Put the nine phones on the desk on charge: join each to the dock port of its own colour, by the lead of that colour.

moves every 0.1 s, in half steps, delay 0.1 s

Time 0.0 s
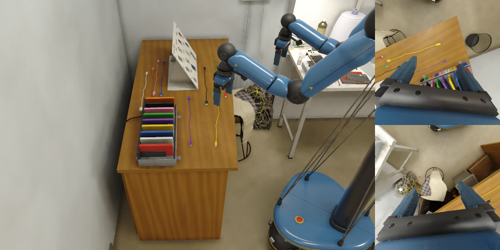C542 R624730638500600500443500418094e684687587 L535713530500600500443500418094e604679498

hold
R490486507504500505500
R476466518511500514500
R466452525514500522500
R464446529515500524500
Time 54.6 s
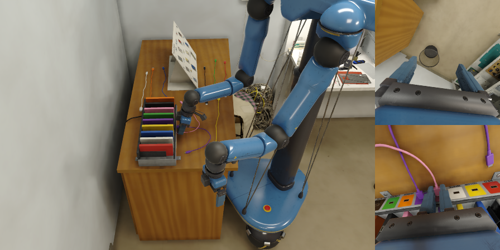C542 R484780546474596499502500400014e567725589 L521746426500600500543500409094e582713469

hold
R483500499
hold
hold
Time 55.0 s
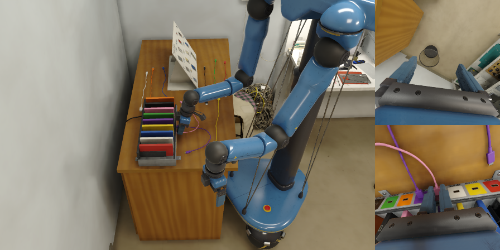C542 R484780546474596499502500400014e567725589 L521746426500600500543500409094e582713469

R491500501499500502500
R498500499500500500500
R502500501500500500500
R504500500500500500500
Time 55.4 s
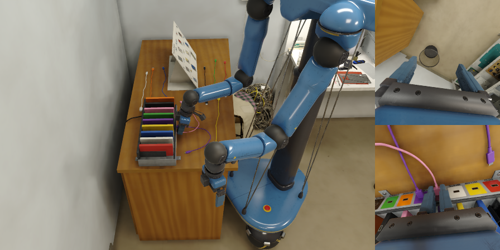C542 R484780546474597499502500400014e567725589 L520746426500600500543500409094e582713469

hold
hold
R504500500500500500512
hold
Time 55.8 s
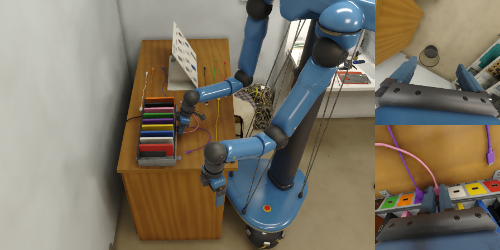C542 R484780546473596499502500400014e567725589 L520746426500600500543500409094e582713469

hold
hold
R502500501
hold
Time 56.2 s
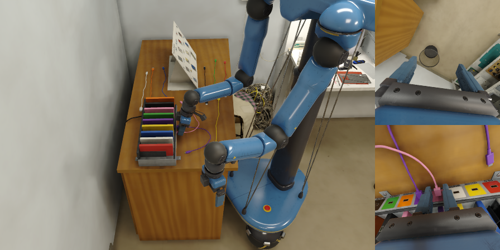C542 R485780546474596499502500400026e568725589 L520746426500600500543500409094e582713469

R500480500
R502444501
R508416497501500498494
R513406490502496496500
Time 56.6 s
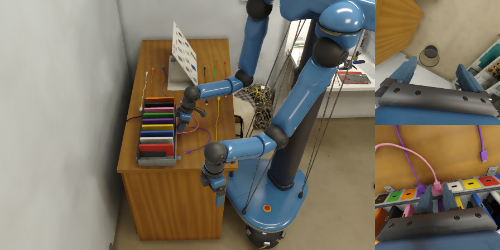C542 R485770546474597499502500400026e567725589 L520746426500600500543500409094e582713469

R514432467501488492500
R513480434502478486500
R513514412503470484500
R514524406504466484500
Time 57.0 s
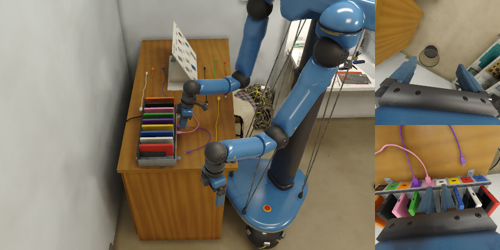C542 R488763533483598498517501402020e560724582 L520746426500600500543500409094e582713469

R515522409503468484500
R515518417502470486500
R513512443502478490500
R506504474500490496500
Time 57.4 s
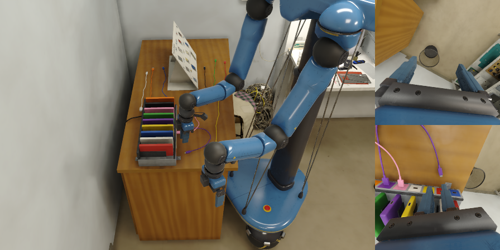C542 R491767516493600498538501408020e552720572 L520746426500600500543500409094e582713469

hold
hold
hold
hold
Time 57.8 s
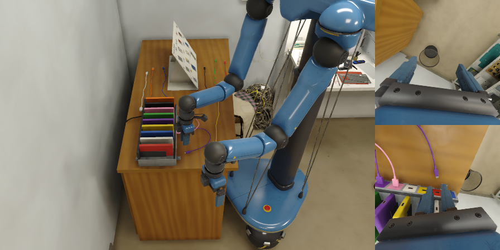C542 R492767515494600497539500408020e552720572 L520746426500600500543500409094e582713469

R500530500
R500558500
R501566503
R502558501
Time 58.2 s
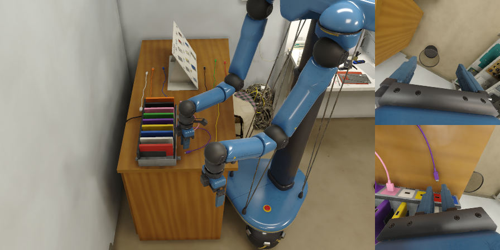C542 R492777515494600497539500408020e553720572 L520746426500600500543500409094e582713469

R502546501
R500534500499498502500
R500524500
R502518501
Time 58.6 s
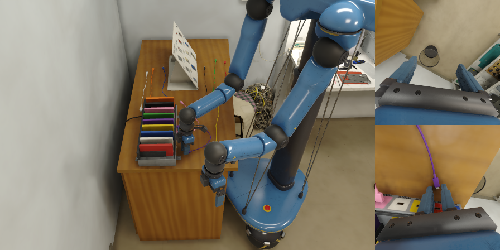C542 R492786515494600497540500408020e553720572 L520746426500600500543500409094e582713469

R500510500
hold
hold
R500498500500500500479
hold
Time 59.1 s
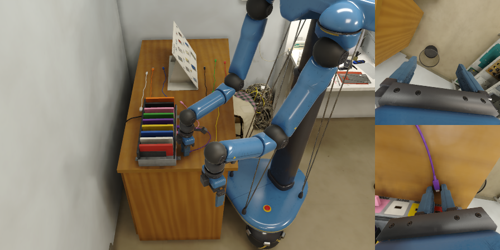C542 R492787515494600497540500408020e553720572 L520746426500600500543500409094e582713469

hold
hold
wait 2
R502498501
R504490502
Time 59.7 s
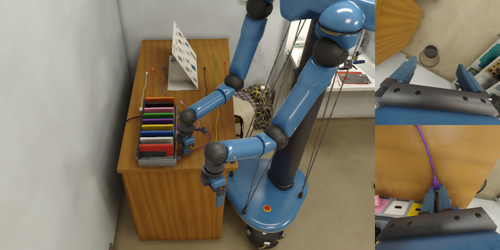C542 R492787515494600497540500408011e553720572 L520746426500600500543500409094e582713469

R506480502
R507470503
R509464504
R507476503
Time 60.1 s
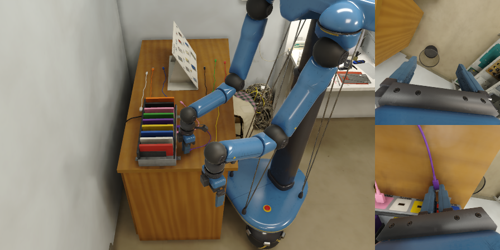C542 R493782516493600497540500408011e554721573 L520746426500600500543500409094e582713469

hold
hold
hold
R500480500494506498500 L493506532512504507460
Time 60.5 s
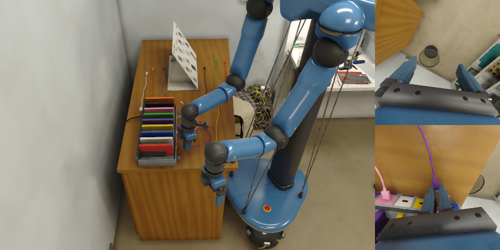C542 R494780516494600497540500408011e555721574 L520746426500600500543500409094e582713469

R500460500489510495500 L486512564522506514460
R501452503487512495500 L485512581528508516460
R501450503486512496500 L486510585532508516460
R500452500484512496500 L486510585532508516460
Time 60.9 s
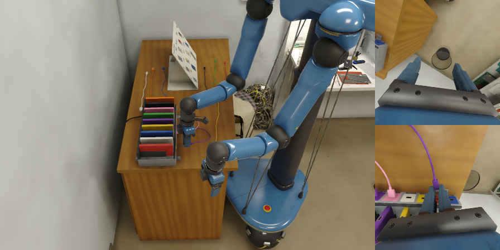C542 R494770516496599488532490406011e555722576 L517749442490597520536523410061e586715473

R502458496484512496500 L487510583532508518460
R503466493484512497500 L487508583533508518470
R505472489482512497500 L488506584533508518500
R508478486480512496500 L491504583532508518500
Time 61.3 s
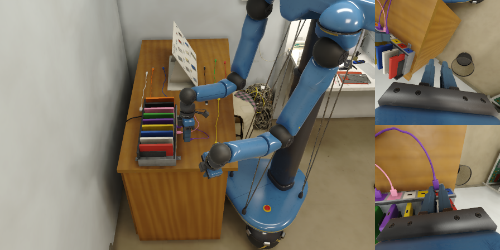C542 R494763515497597476522477405011e556722579 L514751461479588544526548416017e591719477

R510482482480512496500 L491504583532506518500
R510486481479514498500 L493502584533506518500
R510486481479514498500 L494500582533506520500
R513488479480512496500 L495498583533504520500
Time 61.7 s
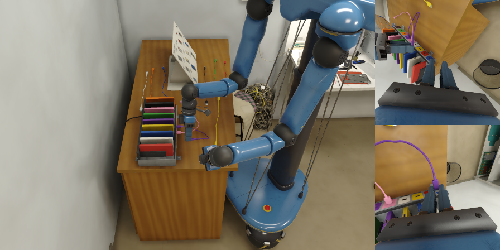C542 R496759511496592462512462408011e560724582 L512751479471571564514569429017e597721482

R513488479478512495500 L498498582531504520500
R510488481480512496500 L498498573529504519500
R509490484484510497500 L497496564526502515500
R507494490490506498500 L499496539516500509500
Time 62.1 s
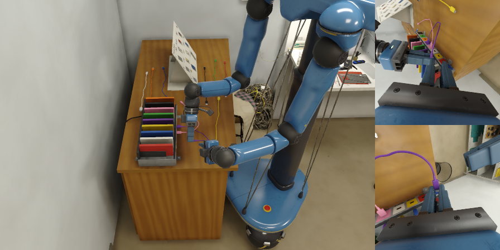C542 R499757506495586449503449414011e563724584 L511751495464551578502584446017e603723487

hold
hold
hold
hold
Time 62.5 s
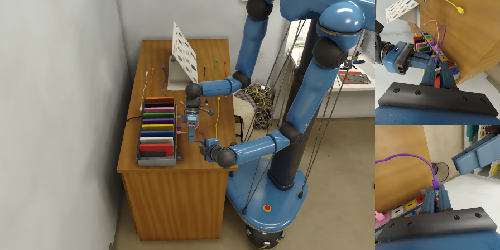C542 R499757506495585448502448415011e564724585 L511751497464549579501585448017e604724487

hold
L499500502
hold
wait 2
L491510522
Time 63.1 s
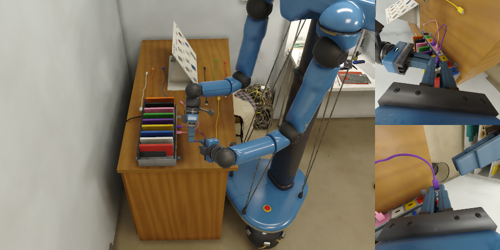C542 R499757506495585448502448415011e564724585 L511751497464549579501585448017e604724487

L481520540501502498500
L480522542
L484520532
L492516525
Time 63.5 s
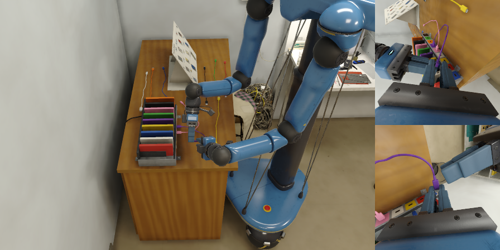C542 R499757506495585448502448415011e564724585 L508755505465549580502586448017e602723488

L495510517
L496504509
R500500500
L500500500
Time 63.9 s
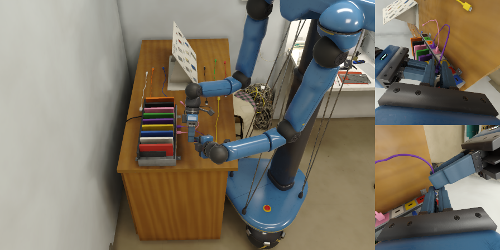C542 R499757506495585448502448415011e564724585 L506757508465549580502586448017e602723489

L500500500502500501483
hold
hold
hold
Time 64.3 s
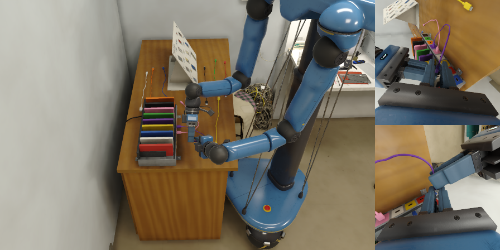C542 R499757506495585448502448415011e563724585 L506757508465548580501586449017e602723489

hold
hold
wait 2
R500500500500500500512
L502498501500500500500
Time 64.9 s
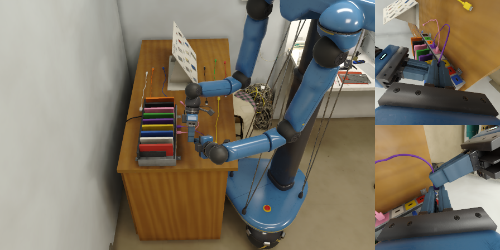C542 R499756506495585448502448415011e563724585 L506757508465548580502586449006e602723489

hold
hold
hold
hold
R501486509
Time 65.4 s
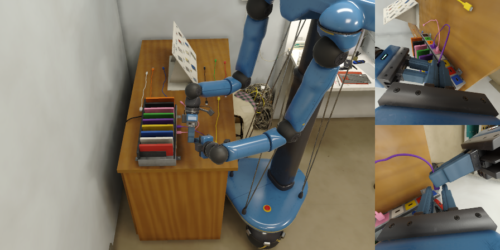C542 R499757506495585448502448415023e563724585 L506757508465548580501586449006e602723489

R503458525 L500500500
R490446544503500503500 L495498511493502497500
R467454558507498509500 L486496529483506495500
R445466564511496515500 L479494543474510495500
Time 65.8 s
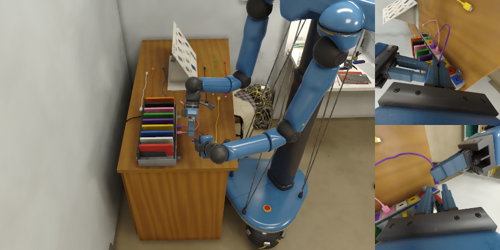C542 R497748513493586449503449414023e563725586 L506757509466552579502584445006e600723489

R434480563515494517500 L475494550468510493500
R430486564516494518500 L474494552466508494500
R428486563516494520500 L475492550465506496500
R432486563516494520500 L477492549465506496500
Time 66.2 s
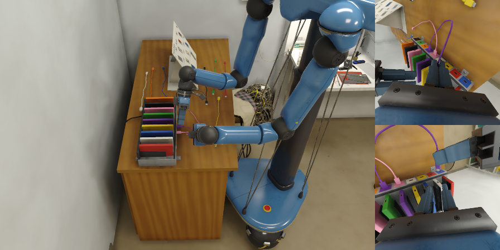C542 R483744527484589458513459410023e557723585 L500756520474571565501568427006e593721493

R434486563515494517500 L477492549464504498500
R434484563515494517500 L478492547463502500500
R434484563516496518500 L479492545465500500500
R437484562515496517500 L479494543464498502500
